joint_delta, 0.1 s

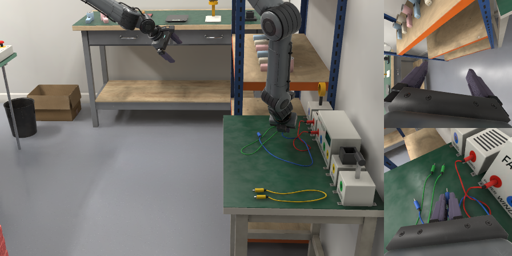R joints 10 56 -87 74 26 8 -124, 310 -348 61, 60 39 -70, 54 -84 0, 11. L joints -58 40 -24 131 35 -24 129, 212 269 257, 71 0 -71, -66 -35 -66, 94. Torso joints 708. Base. Camera -935 -1464 833, 53 74 -42, 81 -59 -2

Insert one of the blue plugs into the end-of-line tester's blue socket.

R447487542516563410556489 B500500500
